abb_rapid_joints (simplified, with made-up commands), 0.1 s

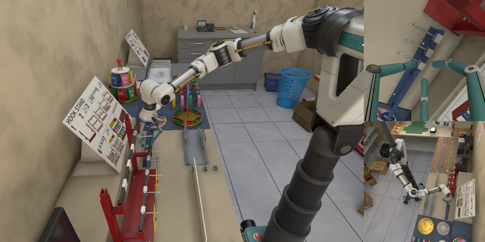R joints 60 43 -84 78 65 -65 39, 664 -315 83, 16 0 -99, 99 1 16, 39, tips 0 -26 199, 22 13 199, -23 13 200. Torso joints 523. Base. Camera 531 526 760, -5 -83 -55, -100 6 0
MoveAbsJ [60.5,42.8,-83.8,78.5,64.6,-64.8,39.5], v10, fine, tool0;
g_MoveTo 39.1;
Set_thumb [0.0,-25.9,199.5];
Set_index [22.5,12.7,199.3];
Set_middle [-22.6,13.0,199.6];
Set_torso [522.7];
Set_base [0.0,0.0,0.0];

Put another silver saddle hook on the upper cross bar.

MoveAbsJ [58.9,41.0,-84.0,74.9,63.6,-62.2,38.4], v200, fine, tool0;
g_MoveTo 39.5;
Set_index [23.0,13.2,198.9];
Set_middle [-22.4,13.7,199.0];
Set_base [0.1,-0.1,0.0];
